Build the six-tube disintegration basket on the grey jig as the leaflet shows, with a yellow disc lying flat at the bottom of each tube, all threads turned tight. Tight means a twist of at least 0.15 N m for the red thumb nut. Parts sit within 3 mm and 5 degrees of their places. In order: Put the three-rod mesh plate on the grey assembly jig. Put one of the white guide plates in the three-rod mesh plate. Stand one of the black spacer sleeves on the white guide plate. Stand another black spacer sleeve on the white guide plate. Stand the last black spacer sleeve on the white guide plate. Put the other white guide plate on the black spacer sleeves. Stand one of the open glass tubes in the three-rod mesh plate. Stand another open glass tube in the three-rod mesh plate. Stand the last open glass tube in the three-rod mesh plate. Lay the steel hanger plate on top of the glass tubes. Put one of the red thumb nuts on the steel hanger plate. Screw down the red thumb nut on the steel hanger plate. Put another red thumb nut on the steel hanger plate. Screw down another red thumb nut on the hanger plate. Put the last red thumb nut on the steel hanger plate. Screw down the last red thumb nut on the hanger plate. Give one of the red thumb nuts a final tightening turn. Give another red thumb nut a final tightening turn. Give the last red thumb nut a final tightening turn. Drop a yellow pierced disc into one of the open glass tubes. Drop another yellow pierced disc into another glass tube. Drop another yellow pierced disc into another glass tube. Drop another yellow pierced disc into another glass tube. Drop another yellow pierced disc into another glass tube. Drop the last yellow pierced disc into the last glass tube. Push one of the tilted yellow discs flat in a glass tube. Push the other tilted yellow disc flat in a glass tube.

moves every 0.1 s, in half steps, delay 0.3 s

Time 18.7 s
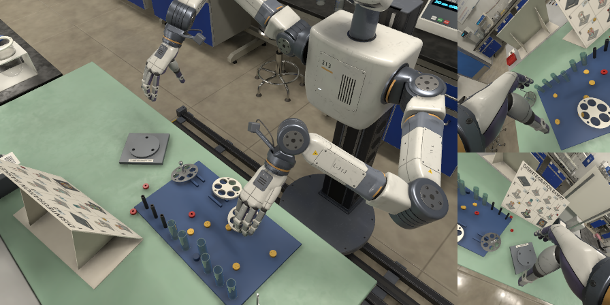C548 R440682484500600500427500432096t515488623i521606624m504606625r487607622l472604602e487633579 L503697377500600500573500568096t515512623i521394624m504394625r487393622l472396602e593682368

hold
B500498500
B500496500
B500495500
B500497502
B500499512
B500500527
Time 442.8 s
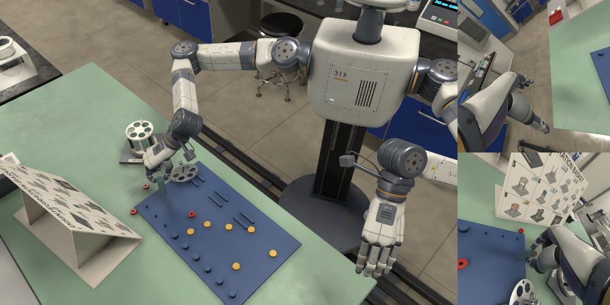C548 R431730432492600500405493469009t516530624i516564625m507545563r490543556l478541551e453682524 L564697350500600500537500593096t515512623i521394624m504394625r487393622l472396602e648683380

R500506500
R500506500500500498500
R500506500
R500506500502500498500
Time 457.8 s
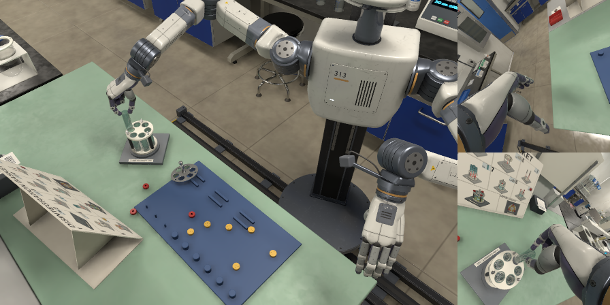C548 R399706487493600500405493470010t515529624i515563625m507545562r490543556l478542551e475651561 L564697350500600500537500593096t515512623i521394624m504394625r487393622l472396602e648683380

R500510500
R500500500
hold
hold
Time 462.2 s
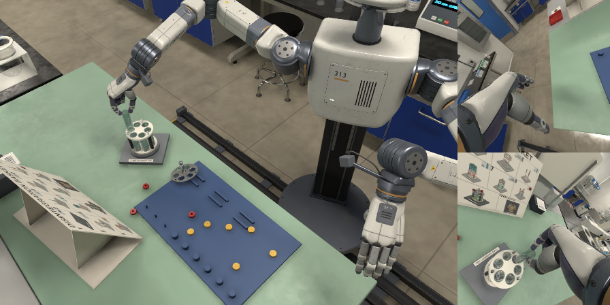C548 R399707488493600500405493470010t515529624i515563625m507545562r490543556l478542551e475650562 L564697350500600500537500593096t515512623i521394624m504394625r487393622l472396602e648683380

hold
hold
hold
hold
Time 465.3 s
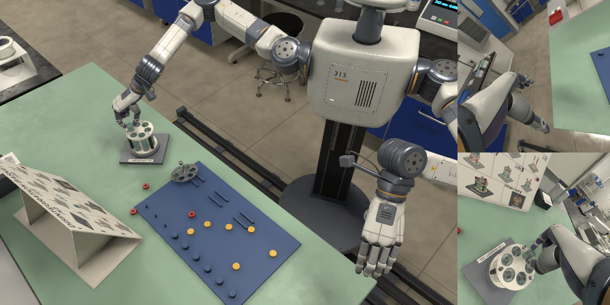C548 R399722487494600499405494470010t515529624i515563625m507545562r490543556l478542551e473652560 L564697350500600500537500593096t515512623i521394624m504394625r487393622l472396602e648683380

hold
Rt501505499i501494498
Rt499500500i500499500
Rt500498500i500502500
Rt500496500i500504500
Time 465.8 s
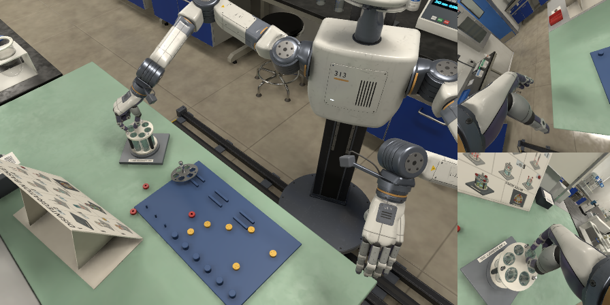C548 R399724487494600499405494470010t515529624i515563625m507545562r490543556l478542551e472653559 L564697350500600500537500593096t515512623i521394624m504394625r487393622l472396602e648683380

Rt500493500i500507500m500500502r500499502l500499501
Rt500492500m500498507r501497503l501497503
Rt500493501m500498507r500498506l501498505
Rt501495501m500499507r500499504
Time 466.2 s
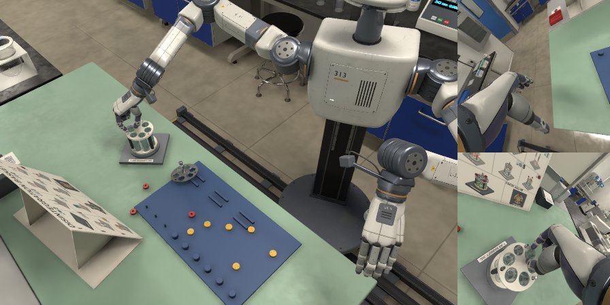C548 R399724487494600499405494470013t515527624i515566625m507545562r490543556l478542551e472653559 L564697350500600500537500593096t515512623i521394624m504394625r487393622l472396602e648683380

Rt501496501m499500505r500500503l500500502
Rr500500502l500500502
Rm500500502r500500502
Rr500500502
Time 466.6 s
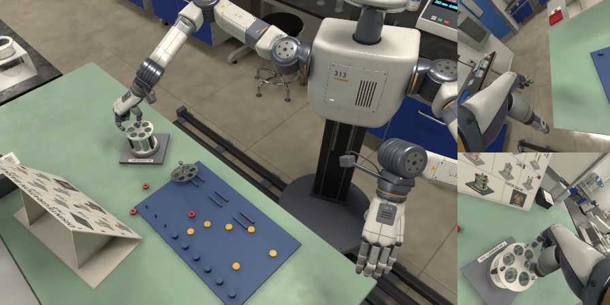C548 R399724487494600499405494470022t515521624i515572625m507543570r490540561l479539555e472653559 L564697350500600500537500593096t515512623i521394624m504394625r487393622l472396602e648683380

Rr500500502l501500502
R500502500t500499500r500500502
R500494500r500500502
R500486500t500499500l500500501
R500484500t500502500
Rt500503500
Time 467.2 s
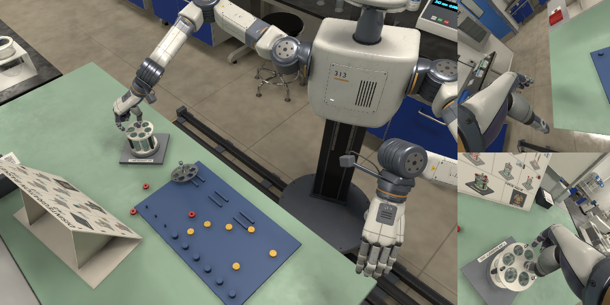C548 R399724487494600499405494470023t515519625i515572626m507543574r490540565l479539559e472653559 L564697350500600500537500593096t515512623i521394624m504394625r487393622l472396602e648683380

hold
hold
hold
Rt500499500i500502500m500500501
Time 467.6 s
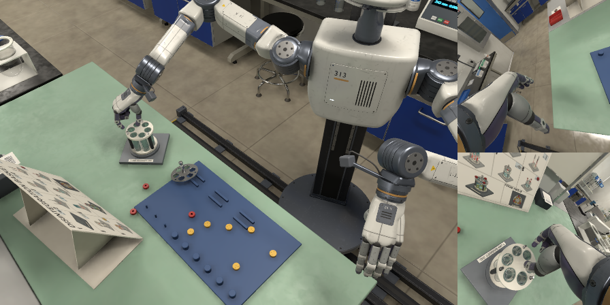C548 R399722487494600499405494470022t515521625i515572626m507543574r490540566l479539559e473652560 L564697350500600500537500593096t515512623i521394624m504394625r487393622l472396602e648683380

Rt499493501i501510502m499501510
Rt499481501i502518501m498514535
Rt500473499i505527499m498542547
Rt501475497i507523497m500554537
Rt501484497i506514497m502546515
Rm502525502
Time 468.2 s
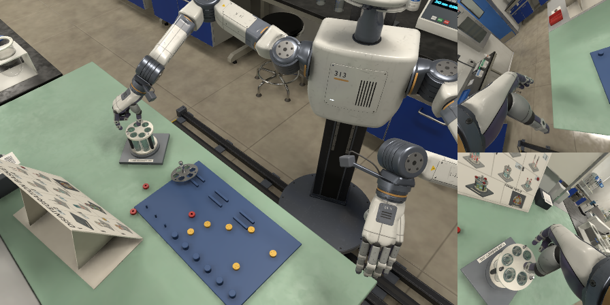C548 R399722487494600499405494470044t514509626i517587627m505549600r490540566l479539559e473652560 L564697350500600500537500593096t515512623i521394624m504394625r487393622l472396602e648683380

Rm501511500
hold
Rm500502500
hold
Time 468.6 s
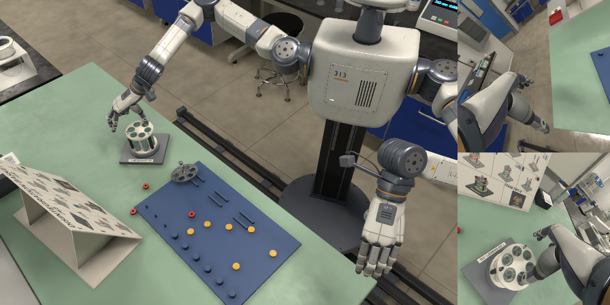C548 R399722487494600499405494470096t515489623i523602625m506602626r490540566l479539559e473652560 L564697350500600500537500593096t515512623i521394624m504394625r487393622l472396602e648683380

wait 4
R500488500t500517502i501491500m500489500
R500474498500498498500t500518502i501490500m500488500
R508470494498496498500t500515501i500490500m500489500
R518474489496492498500t500512500i500491500m500489500
R531482481494488498500t499512500i500489500m500489500
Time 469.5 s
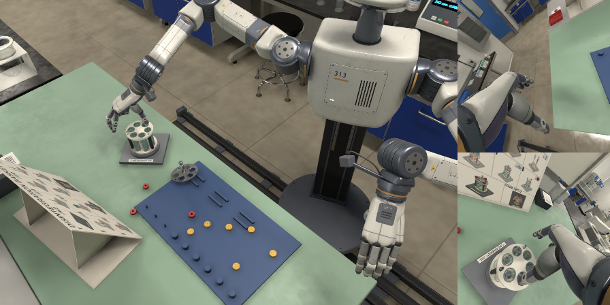C548 R399721487494600499405494470096t515491624i523601626m506604626r490540566l479539559e473652560 L564697350500600500537500593096t515512623i521394624m504394625r487393622l472396602e648683380

R541488474494486496500t500513500i500490500m500488500
R553498464492482496500t500511500i500490500m500488500
R562506458490480494500t500509500i500489500m500488500
R568514453488478494500t500502500i500494500m500489500
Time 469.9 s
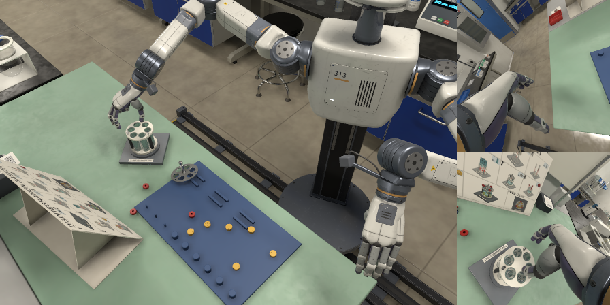C548 R402716485495600497406494465060t515512625i524585626m506588626r490540566l479539559e475651561 L564697350500600500537500593096t515512623i521394624m504394625r487393622l472396602e648683380

R570518453488476492500t500503500i500494500m500494500e504510508
R572522453490476492500t500501499i500496499m500499499e500514506
R570524453490476492500t500507499i500494499m500498499r500500498l500500499
R568528453490476492500t500501500i500499500m500499500r500501500l500501500
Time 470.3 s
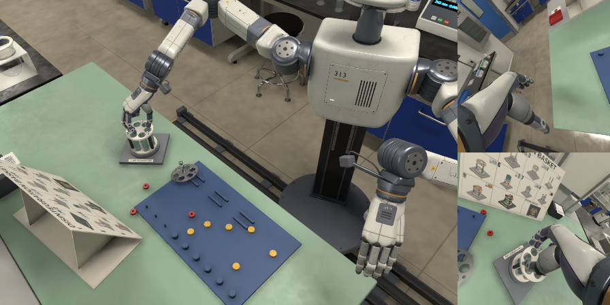C548 R414717477499600490411495454035t515523625i524573626m506573626r490540566l479539559e477650563 L564697350500600500537500593096t515512623i521394624m504394625r487393622l472396602e648683380

R566532454490476490500r500500501l500500501
R562534458490478490500r500500501l500500501
R555538462492480492500
R545536470494484492500t500499500
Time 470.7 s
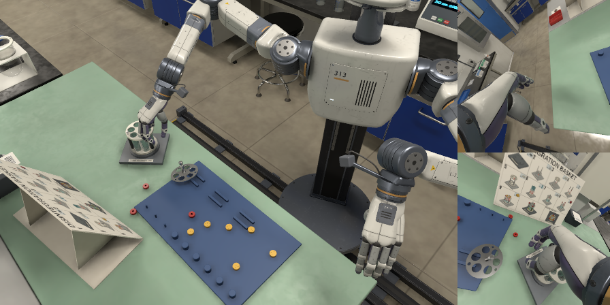C548 R428721468506598484420495441027t515527624i524568625m506569625r490540565l479539559e476653564 L564697350500600500537500593096t515512623i521394624m504394625r487393622l472396602e648683380

R535536475494486494500
R523532483496490496500
R514528489498492498500
R506518496
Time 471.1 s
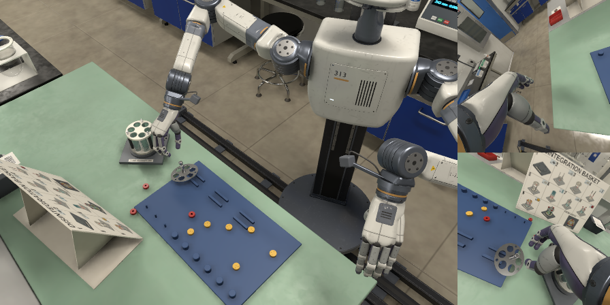C548 R439728460514597479428495430029t515525624i524569626m506569625r490540566l478539560e474655561 L564697350500600500537500593096t515512623i521394624m504394625r487393622l472396602e648683380

hold
hold
hold
R502512498
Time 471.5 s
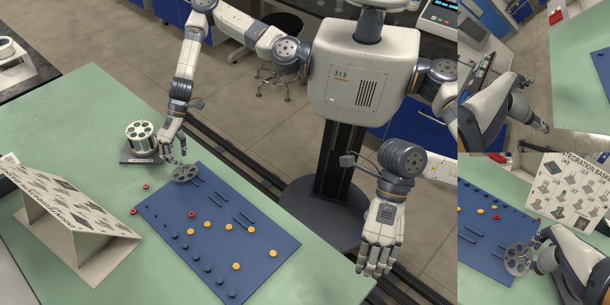C548 R443733457517596479432496426030t515524624i524569626m506569625r490540566l478539560e471656559 L564697350500600500537500593096t515512623i521394624m504394625r487393622l472396602e648683380

R504526496498500500500
R506538494
R506538492
R506534492
R506526494
